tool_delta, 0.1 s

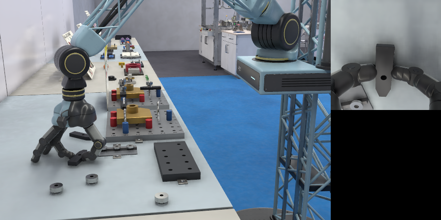R -254 420 1011, -2 100 0, -98 -2 19, 20, tips 0 -26 158, 30 112 166, 0 18 160, -30 114 166. Base. Camera 427, 0 27 96, 100 1 0

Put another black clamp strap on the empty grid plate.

R494498471501500499485t500507498i500492505m500488494r500495504 B500500500
